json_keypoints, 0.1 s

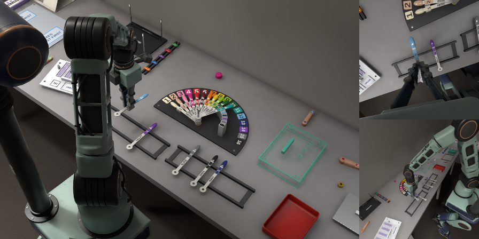R 358 276 113, 0 1 -100, -3 -100 -1, 9. Base. Camera -277 -563 1238, 47 45 -76, 69 -72 0
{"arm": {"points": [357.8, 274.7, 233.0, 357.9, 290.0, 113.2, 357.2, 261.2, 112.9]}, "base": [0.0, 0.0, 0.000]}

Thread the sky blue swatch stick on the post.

{"arm": {"points": [396.5, 237.0, 240.0, 397.6, 247.9, 120.1, 395.0, 228.0, 120.0]}, "base": [0.0, 0.1, 0.000]}
